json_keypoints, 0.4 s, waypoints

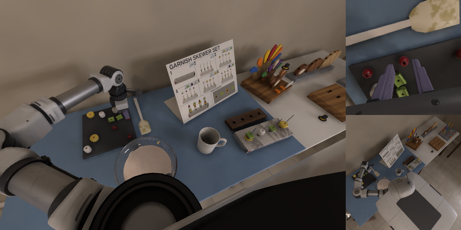R 732 20 55, 0 1 -100, -100 4 0, 31. Base. Head -22 52. Camera 240 -28 605, 57 -23 -79, -38 -93 0
{"arm": {"points": [731.7, 19.0, 175.2, 757.2, 19.4, 55.2, 706.1, 21.4, 55.2]}, "base": [0.0, 0.0, 0.000], "head": [-0.385, 0.908]}

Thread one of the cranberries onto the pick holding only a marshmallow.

{"arm": {"points": [730.6, 17.9, 145.2, 756.5, 17.3, 25.3, 705.3, 19.8, 25.2]}, "base": [-0.5, -0.4, 0.000]}
